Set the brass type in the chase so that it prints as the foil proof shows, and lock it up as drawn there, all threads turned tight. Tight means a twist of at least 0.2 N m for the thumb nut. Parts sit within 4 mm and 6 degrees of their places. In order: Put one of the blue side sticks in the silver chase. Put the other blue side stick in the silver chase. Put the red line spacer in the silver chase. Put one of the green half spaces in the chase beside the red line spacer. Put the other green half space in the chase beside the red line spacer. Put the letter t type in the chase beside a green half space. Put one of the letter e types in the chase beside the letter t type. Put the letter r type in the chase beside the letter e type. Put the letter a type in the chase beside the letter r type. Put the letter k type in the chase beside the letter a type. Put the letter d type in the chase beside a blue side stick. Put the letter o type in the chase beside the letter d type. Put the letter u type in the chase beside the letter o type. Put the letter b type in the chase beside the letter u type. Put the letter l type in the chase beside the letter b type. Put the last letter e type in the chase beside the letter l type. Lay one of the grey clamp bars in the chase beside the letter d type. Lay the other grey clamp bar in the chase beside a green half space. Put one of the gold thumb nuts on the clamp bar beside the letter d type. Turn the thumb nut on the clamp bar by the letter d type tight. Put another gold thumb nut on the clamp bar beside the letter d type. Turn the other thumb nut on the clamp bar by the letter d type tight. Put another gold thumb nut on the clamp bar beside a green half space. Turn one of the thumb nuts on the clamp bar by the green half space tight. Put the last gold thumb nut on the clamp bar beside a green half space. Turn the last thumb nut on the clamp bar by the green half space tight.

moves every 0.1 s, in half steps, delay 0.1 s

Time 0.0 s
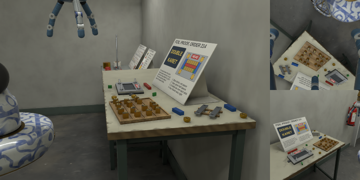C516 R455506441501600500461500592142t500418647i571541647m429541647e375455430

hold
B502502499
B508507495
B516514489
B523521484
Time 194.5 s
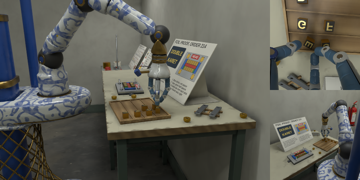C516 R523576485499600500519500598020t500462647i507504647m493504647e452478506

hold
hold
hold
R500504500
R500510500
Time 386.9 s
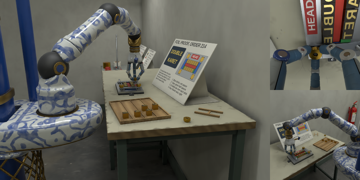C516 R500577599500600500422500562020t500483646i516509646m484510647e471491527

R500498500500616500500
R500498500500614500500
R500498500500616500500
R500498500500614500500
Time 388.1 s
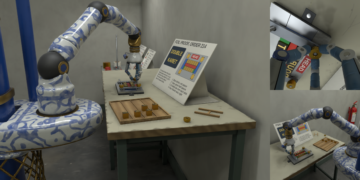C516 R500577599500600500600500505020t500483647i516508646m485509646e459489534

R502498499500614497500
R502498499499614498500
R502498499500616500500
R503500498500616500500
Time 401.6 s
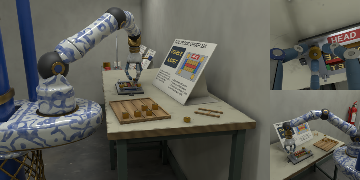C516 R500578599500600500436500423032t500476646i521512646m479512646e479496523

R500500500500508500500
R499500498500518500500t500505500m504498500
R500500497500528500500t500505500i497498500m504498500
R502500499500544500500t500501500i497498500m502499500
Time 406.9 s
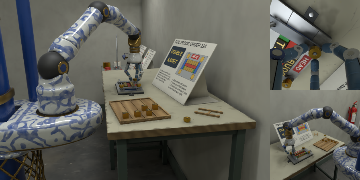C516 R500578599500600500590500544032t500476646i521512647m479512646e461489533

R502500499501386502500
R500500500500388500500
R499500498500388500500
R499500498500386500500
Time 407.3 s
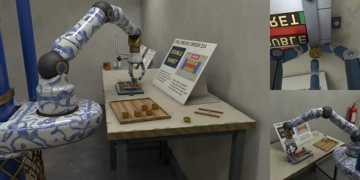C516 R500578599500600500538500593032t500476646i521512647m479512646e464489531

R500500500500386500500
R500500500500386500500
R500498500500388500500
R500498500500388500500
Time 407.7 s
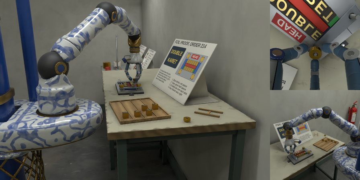C516 R500578599500600500447500585032t500476646i521512647m479512646e470490527

R500500500500388500500
R500500500500386500500
R500500500500386500500
R500500500500386500500
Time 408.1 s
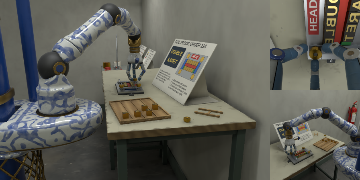C516 R500578599500600500404500528032t500476646i521512647m479512646e473492526

R500500500500394500500
R500498500500434500500
R500500500500474500500
hold
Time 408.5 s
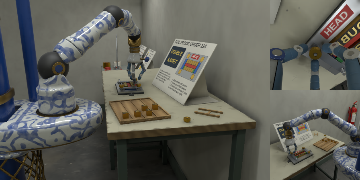C516 R500578599500600500405500467032t500476646i521512647m479512646e476494524

hold
R499498498500506500500t500502500i498499500m502499500
R499498498500510500500t500504500i496498500m504498500
R500500500500518500500i496498500
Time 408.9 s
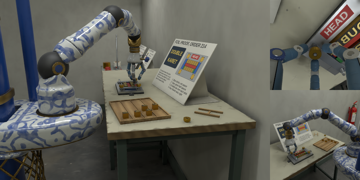C516 R500578599500600500404500471029t500478646i520511647m480511646e476494524

R500500500500528500500t500504500i496498500m504498500
R500500500500544500500t500504500i496498500m502499500
R500500500500560500500t500504500i496498500m499500500
R500500500500584500500t500499500i499500500m501499500
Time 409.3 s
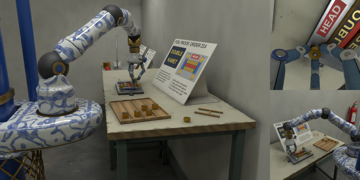C516 R500578599500600500400500501023t500481647i517509647m482510647e475493525

R500498500500602500500t500508496i488494494m512493494
R500498500500610500500t500517491i477488485m523487486
R500500500500610500500t500523487i469484478m530483479
R500498500500610500500i470486479m528483480
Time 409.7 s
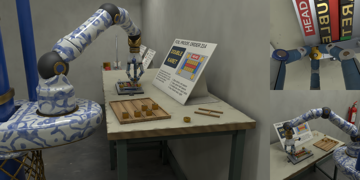C516 R500578599500600500429500570018t500484645i516506646m485510646e471491527

R500496500500614500500t500520488
R500496500500614500500i470488479
R500496500500612500500i470489479
R501496502499610498500
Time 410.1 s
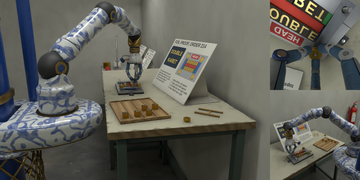C516 R500578599500600501504499600018t500484645i516505646m485510646e466489529

R503496500499610498500
R503496500500614500500
R503496500500608500500i469490480m526482480
R503496500500582500500
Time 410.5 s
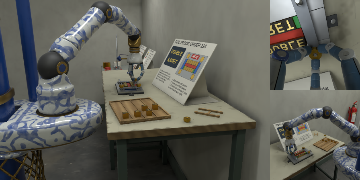C516 R499578599500600500568500573018t500484645i516505646m485510646e463489531

R502496499500556500500
R503496498500542500500
R503496498499538498500
R503496498499536498500
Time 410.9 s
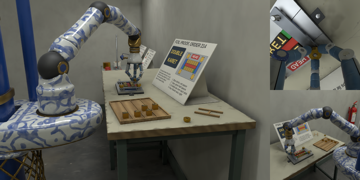C516 R499578600500600500593500536018t500484645i516506646m485509646e460489533

R503496498500536500500
R503496498500538500500
R503496498500538500500
R503496498499536498500
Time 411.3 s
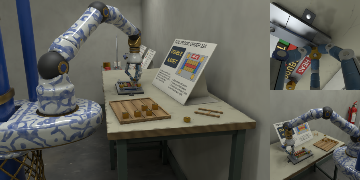C516 R499578600499600500600501509018t500484645i516506646m485509646e459489534

R503496498499536498500i469491480m526482480
R503496498500538500500
R503496498502538499500
R502496496499538498500
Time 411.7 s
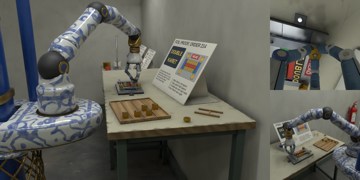C516 R500578600499600500599501485018t500484645i515506646m484509646e458489535

R502496496500538500500
R502496496500538500500
R502496496500538500500
R502496496499538498500
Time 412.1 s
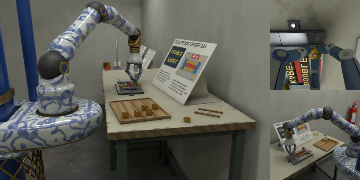C516 R500578600500600501589501455018t500484645i516506646m485509646e456489536

R502496496499538498500
R502496496500538500500
R502496496500536500500i468493480m526480480
R502496496500528500500
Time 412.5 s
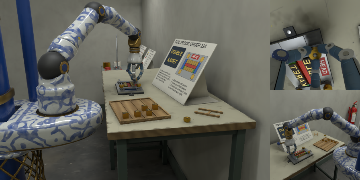C516 R500578600500600501576501435018t500484645i516505646m485510646e455489536

R502496496500518500500
R502496496500514500500
R502496496497514500500
R499498498500496500500
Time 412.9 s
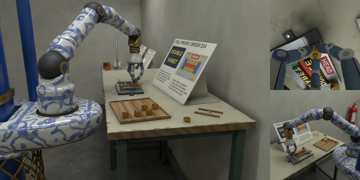C516 R500578600500600501566501425018t500484645i516505646m485510646e454489537

Ri467495480m525478480
hold
hold
R500498497
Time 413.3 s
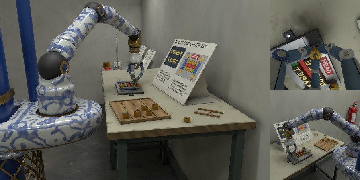C516 R500578600500600501569501427018t500484645i516505646m485510646e454489537

R500498497500502500500
R500498497500508500500
R500498497500514500500
R500498497500516500500i467496480m525478479
R500498497500516500500
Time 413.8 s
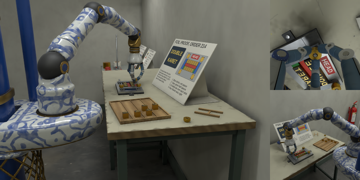C516 R500578600500600501564501423018t500484645i516505646m485510646e454489537

R500498497500516500500
R500498497500514500500
R500498497500512500500
R500498500500498500500
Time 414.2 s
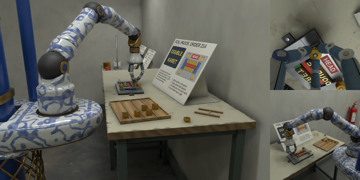C516 R500578600500600501557501418018t500484645i516505646m485510646e453489537

Rt501520489i466497480m524477479
hold
hold
hold
R500498497500496500500t500514492i475497487m519483486
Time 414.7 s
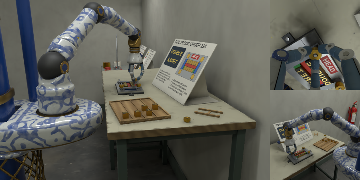C516 R500578600500600501559501420018t500484645i515506646m485510646e453489537

R499498498498490501500t500504498i492499497m506494497
R499498498498488501500t500499500i501500500m500501500
R499498498500488500500t500499500i501501500m499501500
R500498500500488500500t500499500i501501500m499501500
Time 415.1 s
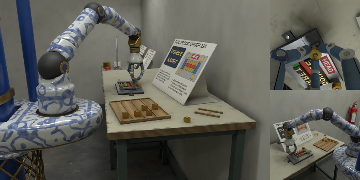C516 R500578600500600500566500425022t500482645i518507646m483511646e454489537

R500494500500490500500t500498500i501501500m498501500
R502480499t500494500i505505500m494503500
R503462490t500490501i507506500m492504500
R512452463500496500500t500492501i506506500m494503500
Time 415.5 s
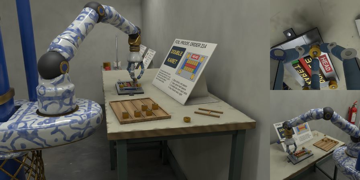C516 R500574599500600500569500428033t500476646i522510646m479513646e454488536

R523452432500492500500
R533468402500490500500t500498500
R536486386498486501500t500499500i501501500m499500500
R540498381498480501500
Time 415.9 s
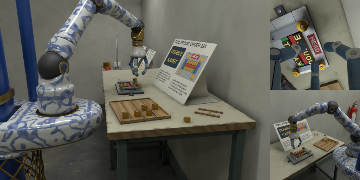C516 R506568580500600501575500433041t500471646i525514646m475515646e454476524

R542500380498478501500
R540500381500478500500
R540498381500476500500
R540498384498474501500
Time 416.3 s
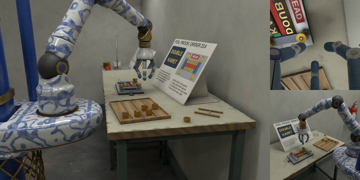C516 R514568555500600501585501447042t500471646i526514646m475514646e456469511

R541500383497472500500
R541500383497472500500
R540500381498470501500
R541500383500470500500
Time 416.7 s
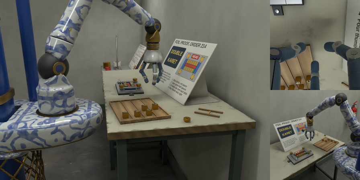C516 R523568530500600500594500466042t500471646i526514647m475514646e458466500

R541500383500472500500
R540498384500472500500
R540500384500472500500
R541500383499472498500
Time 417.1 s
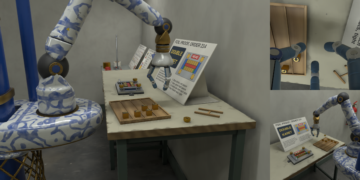C516 R531568505500600501599500486042t500471646i526514647m475514646e462465491

R541500383497474500500
R540500384498476501500
R541500383500478500500
R540506384499482498500
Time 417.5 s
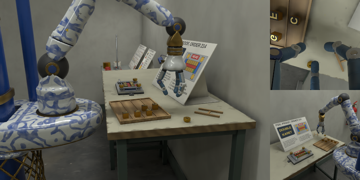C516 R539568483499600501600501502042t500471646i526514647m475514646e466466484

R537516391499484498500
R528538421499488498500
R516556452499492498500
R507552480
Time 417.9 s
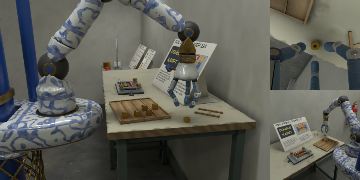C516 R546575463500600501599500514042t500471646i526514646m475514646e476472475

R501536494
R498518501500500500500
hold
R500500500
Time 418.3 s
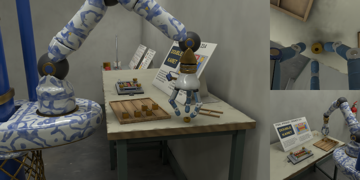C516 R546580462500600500599500514042t500471646i526514646m475514646e478474475

hold
R500500500
R503504500
R506510501
R506518501500498500500
R503524500
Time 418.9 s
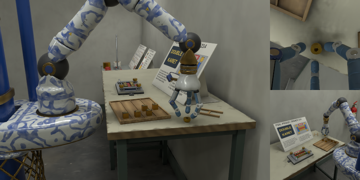C516 R547582462500600500599500514042t500471646i526514646m475514646e480475475

R501520502
R501512502
R500506500
hold
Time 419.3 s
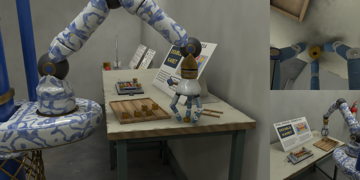C516 R547585462500600500599500515042t500471646i526514646m475514646e481477475

hold
hold
Rt500504500i496498500m504498500
hold
Rt500504500i496498500
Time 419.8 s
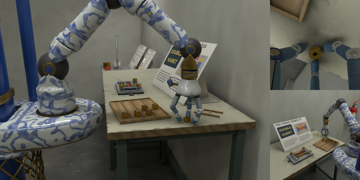C516 R547586462500600500599500515039t500473646i524513647m476514646e481477474

Rt500504500i496498500m504498500
Rt500504500i496498500m504498500
Rt500504500i496498500m504498500
Rt500504500i496498500m504498500
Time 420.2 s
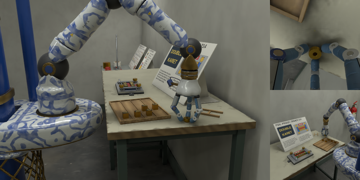C516 R547586462500600500599500515027t500479646i519511647m481511646e481477474

Rt500504500i496498500m504498500
Rt500504500i496498500m504498500
Rt500500501i499500500m500499500
Rt500503498i494497497m505497497
Rt500508496i489494494m510494494
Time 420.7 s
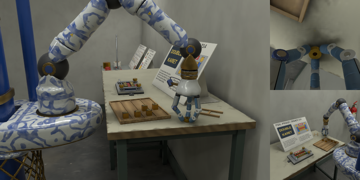C516 R547586462500600500599500515022t500481647i517510647m483510647e481477474

Rt500511494i486492492m514492492
Rt500510495m513493493
R500490500
R500472500t500509496i488493494
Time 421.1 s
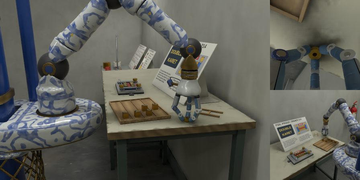C516 R547586462500600500599500515020t500483646i515509646m484509646e481477474

R496448505500494500500
R493422513500482500500
R481422535500468500500
R466444564500456500500
